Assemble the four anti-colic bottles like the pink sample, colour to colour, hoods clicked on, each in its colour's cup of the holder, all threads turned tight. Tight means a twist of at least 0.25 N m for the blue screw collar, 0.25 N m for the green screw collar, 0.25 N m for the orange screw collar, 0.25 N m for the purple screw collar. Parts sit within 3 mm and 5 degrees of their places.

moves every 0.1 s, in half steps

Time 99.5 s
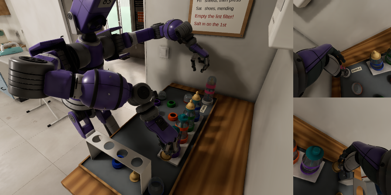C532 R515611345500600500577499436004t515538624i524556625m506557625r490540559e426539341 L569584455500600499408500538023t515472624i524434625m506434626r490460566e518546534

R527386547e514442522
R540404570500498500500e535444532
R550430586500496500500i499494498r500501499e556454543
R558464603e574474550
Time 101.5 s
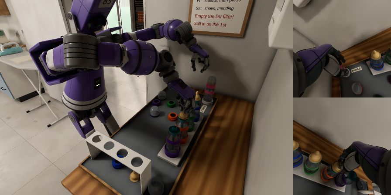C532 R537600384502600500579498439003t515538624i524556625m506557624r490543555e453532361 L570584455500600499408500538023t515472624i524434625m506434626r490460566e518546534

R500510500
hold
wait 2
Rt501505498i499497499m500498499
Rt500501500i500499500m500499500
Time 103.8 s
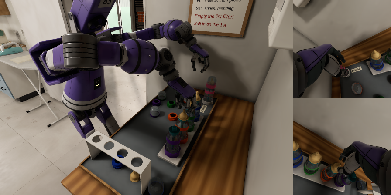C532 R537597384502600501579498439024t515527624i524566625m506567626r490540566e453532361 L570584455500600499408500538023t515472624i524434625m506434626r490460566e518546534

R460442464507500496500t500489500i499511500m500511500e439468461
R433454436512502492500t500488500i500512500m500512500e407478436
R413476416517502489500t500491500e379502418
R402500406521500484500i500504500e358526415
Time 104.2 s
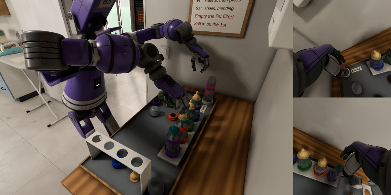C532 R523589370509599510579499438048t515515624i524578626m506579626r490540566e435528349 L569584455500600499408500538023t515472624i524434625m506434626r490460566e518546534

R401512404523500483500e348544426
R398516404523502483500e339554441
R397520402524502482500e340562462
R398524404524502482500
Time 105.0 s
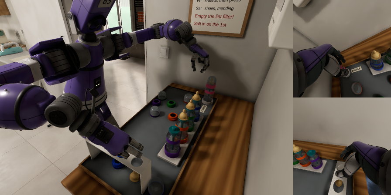C532 R483600333535584541577500436050t515514624i524579626m506579626r490540566e375552339 L569584455500600499408500538023t515472624i524434625m506434626r490460566e518546534

R424588430521500484500
R441604445519500485500
R462606463515500486500
R482594479508502490500
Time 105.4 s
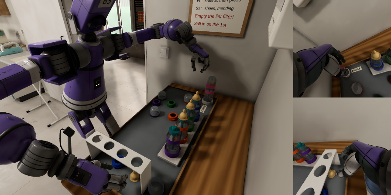C532 R472620323543574551577500436050t515514624i524579626m506579626r490540566e369558341 L569584455500600499408500538023t515472624i524434625m506434626r490460566e518546534

R492574491504502495500
R498550497
R500524500502500499500
hold
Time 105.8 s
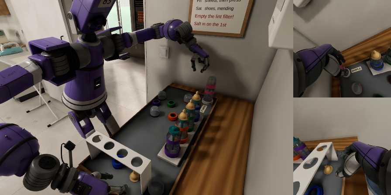C532 R472629322544573552576500435050t515514624i524579626m506579626r490540566e372560340 L570584455500600499408500538023t515472624i524434625m506434626r490460566e518546534

hold
hold
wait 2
R501498502
hold
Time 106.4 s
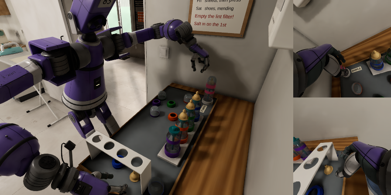C532 R472629322544573552576500435050t515514624i524579626m506579626r490540566e372560340 L570584455500600499408500538023t515472624i524434625m506434626r490460566e518546534

hold
hold
R511512514
R523524528
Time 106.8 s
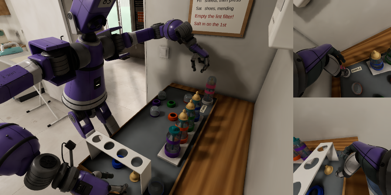C532 R472629323544573552576500435050t515514624i524579626m506579626r490540566e373561340 L569584455500600499408500538023t515472624i524434625m506434626r490460566e518546534

R531534537e520518494
R533536541e523526495
R534540542e527528494
R536536541t500504500i500497500m500497500e530524495
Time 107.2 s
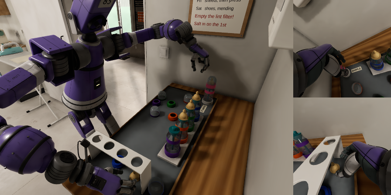C532 R479637332544573552576500436050t515514624i524579626m506579626r490540566e378565339 L570584455500600499408501538023t515472624i524434625m506434626r490460566e518546534

R530532536498498501500t500506500i500495500m500494500e526518496 L500502500
R524524530t500509500i500492500m500492500e526514496
R514516517500500500500t500512500i500489500m500489500e515508498
Rt500505500i500494500m500495500
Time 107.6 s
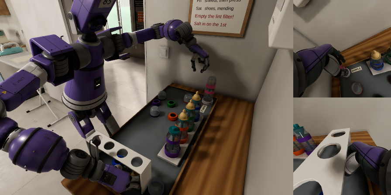C532 R484642338544573552577500436033t515523625i524571626m506571626r490540566e382568338 L570584455500600499408500538023t515472624i524434625m506434626r490460566e518546534

Rt500504499i500497499m500497499r500500499
Rt501508498i500497499m500495498r500500497
Rt501511497i500496499m500494498
R498498497t500509498r500500497
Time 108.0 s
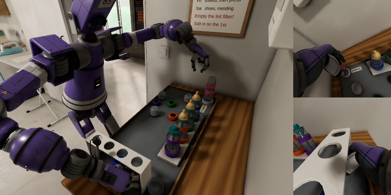C532 R484642338544573552577500436024t516528624i524566625m507568625r490540564e383568338 L569584455500600499408500538023t515472624i524434625m506434626r490460566e518546534

R490490488t500508498i499497499m499493498r500500497
R478478473
R463462457i500497500r500500497
R453446445t499508498i500498500m500493498r500500497
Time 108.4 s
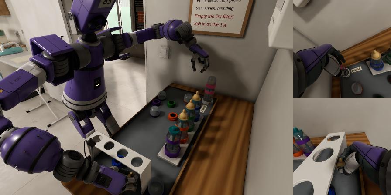C532 R480638333544573552577500436022t516529624i523564624m506568625r490540561e378567339 L570584455500600499408500538023t515472624i524434625m506434626r490460566e518546534

R451428441
R456412445i500498499r500501497
R474394467
R495384492
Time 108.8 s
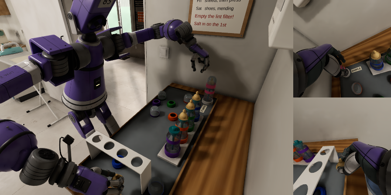C532 R472620322544573552577500436022t515529624i523563624m506568625r490541557e368560341 L569584455500600499408500538023t515472624i524434625m506434626r490460566e518546534

R518378513t499509498m500492498r500501499
R535388530500498500500
R558410546
R578434562
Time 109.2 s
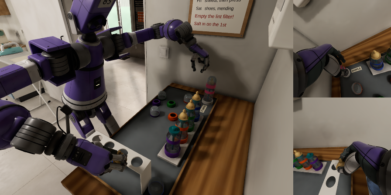C532 R478598328543573552577500436022t515529624i524563624m506568626r490542556e368557342 L569584455500600499408500538023t515472624i524434625m506434626r490460566e518546534

R591458572502498499500e560492476
R596476576502496499500
R597488578
R596500579500498500500
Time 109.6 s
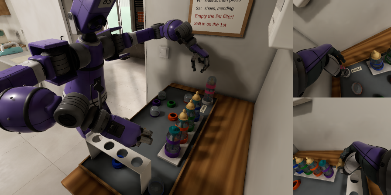C532 R497591343542573554579500438022t515529624i524563624m506568626r490542556e382556337 L570584455500600499408500538023t515472624i524434625m506434626r490460566e518546534

R598506580500498500500
R593512576
R586520568e594504499
R574528560e583508504
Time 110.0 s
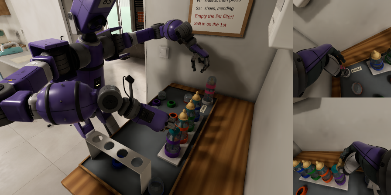C532 R517594359541573554579500439022t515529624i524563624m506568626r490542556e403557335 L570584455500600499408500538023t515472624i524434625m506434626r490460566e518546534

R549536540
R525538520500500500500
R509524506
hold
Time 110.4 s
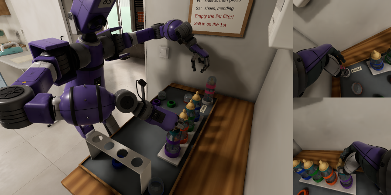C532 R524600365541573554579500439022t515529624i524563624m506568626r490542556e411560336 L569584455500600499408500538023t515472624i524434625m506434626r490460566e518546534

hold
hold
hold
hold
R498500497
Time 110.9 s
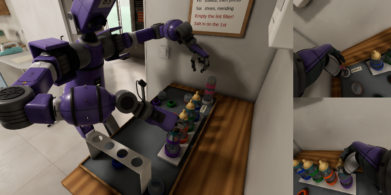C532 R524601365541573554579500439022t515529624i524563624m506568626r490542556e411560336 L569584455500600499408500538023t515472624i524434625m506434626r490460566e518546534

hold
hold
hold
R499502503492500491500
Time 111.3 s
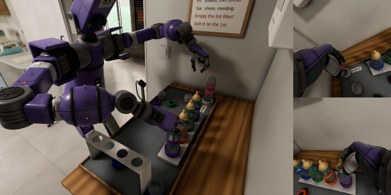C532 R524601364542573554579499439022t515529624i524563624m506568626r490542556e411560336 L570584455500600499408500538023t515472624i524434625m506434626r490460566e518546534

R499502503485500481500
R499502503488500484500
R498504501
R501510502
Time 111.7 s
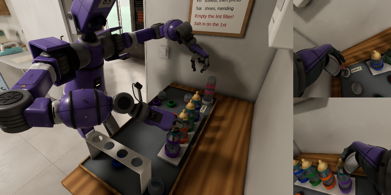C532 R524601364548573549579488439022t515529624i524563624m506568626r490542556e409563336 L569584455500600499408500538023t515472624i524434625m506434626r490460566e518546534

R500516500
R500516500
R500514500
R500512500
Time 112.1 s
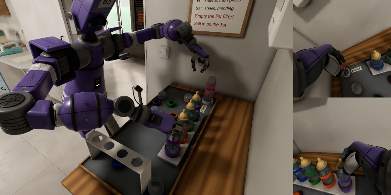C532 R524604365548573549579489439022t515529624i524563624m506568626r490542556e409565336 L569584455500600499408500538023t515472624i524434625m506434626r490460566e518546534

R500510500
R500506500t499508498m500491496r500501500
hold
hold
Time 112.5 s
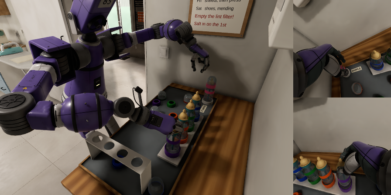C532 R524605365548573549579488439022t515529624i524563624m506567625r490543556e409565336 L569584455500600499408500538023t515472624i524434625m506434626r490460566e518546534

hold
R500502500
hold
hold
Rt499504499i500499500m500496499 L490512492500494500500t500505500i500495500m501495500
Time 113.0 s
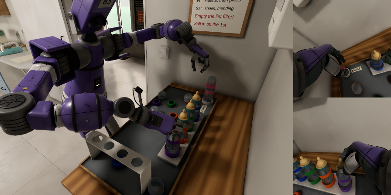C532 R524605365548573549579488439022t515529624i524563624m506567625r490543556e409565336 L569584455500600499408500538023t515472624i524434625m506434626r490460566e518546534

Rt499500500i500499500m500499500 L478528483501488502500t500511500i500489500m501489500
Rt500499500i500501500m500501500 L466546472503476501500t500516500i500485500m500484500
Rt500498500i500502500m500502500 L455560462502466499500t500518500i500483500m500482500
Rt500498500i500503500m500502500 L449568457500456500500t500515500i500486500m500486500
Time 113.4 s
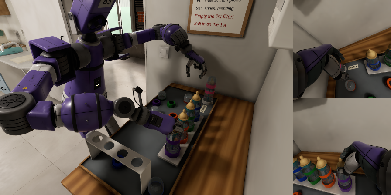C532 R524605365548573549579489439025t516527624i524564624m506569626r490543556e409566336 L563593450500600500403500523053t515487625i524419626m506418626r490460566e521547529

R500496500t500497500i500504500m500503500 L443570456500448500500e533504425
R500478500t500493500i500508500m500506499r500498504 L445570455500444500500t500504500e533506410
R499456498i500508501r500499505 L446568456500444500500e530514402
R492432491497500502500t500495500r500499505e492456495 L447568458500444500500
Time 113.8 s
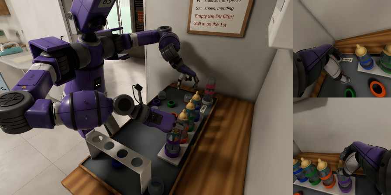C532 R524601364548573548579488439037t515521624i524572624m507574625r490542559e409563336 L552607441500600500401500486071t515496625i524410626m506410626r490460566e527549512

R481422481494500506500i500503501m500501500r500499505e482446495 L448572460500444500500
R458424453485504517500t500498500r500499505 L447572458500444500500
R434450430475506528500i500501500r500499504 L447578458500448500500e502534395
R421464413466508536500 L448578460500452500500e494534402
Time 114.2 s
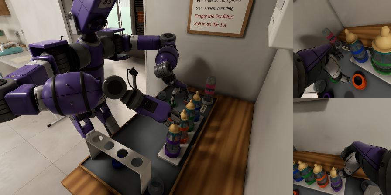C532 R515588355541583539578491438041t515519624i524574625m507575625r490541565e403552335 L541623432500600501414500449071t515496625i524410626m507410626r490460566e530557491

R420480411464508540500 L457572466500462500500e489540424
R420488411463510543500 L472562478500474500500
R421492413465510541500 L486548490500488500500
R425494415467508538500 L496526498500496500500
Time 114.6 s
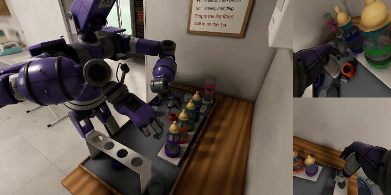C532 R498585336517597515576497435042t515518624i524575625m507575625r490540566e396547335 L534635427500600501426501433071t515496625i524410626m507410626r490460566e528564479

R433496424474506531500
R447498439482504521500 L500500500
R463500457490504514500
R480500477494502506500
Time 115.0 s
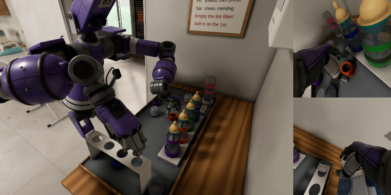C532 R486585323501600501574500433042t515518624i524575625m507575625r490540566e392546336 L534636427500600501426501433071t515496625i524410626m507410626r490460566e528565479

R495500492
hold
hold
hold
L502516499
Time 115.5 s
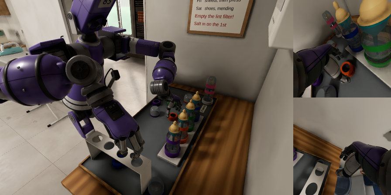C532 R485585322501600500574500433042t515518624i524575625m507575625r490540566e391546336 L534636427500600501426500433071t515496625i524410626m507410626r490460566e528565479

L501530497498500501500t500498500i499502500m500503500
L501536497t500496500i499504500m500505500
L501526497t500493500i500507500m500507500
L500516500t500489500i500511500m500511500
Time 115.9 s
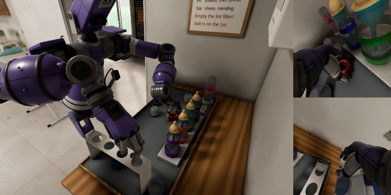C532 R485585322501600500574500433042t515518624i524575625m507575625r490540566e391546336 L534643427499600500426500433063t515493625i523414626m506415626r490460566e527569478

Lt500489500i500510500m500505500
Lt500497500i500505500m500506500
Lt500498500i500501500m500503499
Lt501489499i499505499m500507498r500500498
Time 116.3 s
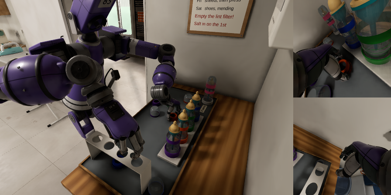C532 R485585322501600500574500433042t515518624i524575625m507575625r490540566e391546336 L534643427500600500426500433053t515489625i524420626m506421626r490460566e527569478

Lt501479497i499508499m500509497r500500497
Lt501477496i499509498m500510497
L500496500t501476496i499511499m500512498r500500497
L500478500r500500497
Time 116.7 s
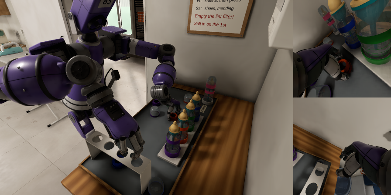C532 R485585322501600500574500433042t515518624i524575625m507575625r490540566e391546336 L534643427499600500426500433050t515487624i524421625m506421625r490460563e527569478

L501454497t501478496m500513497e505470504
L502422496500498500500i499512498r500500497e507450503
L501398494500496500500e505420497
L501378487500496500500e499386487
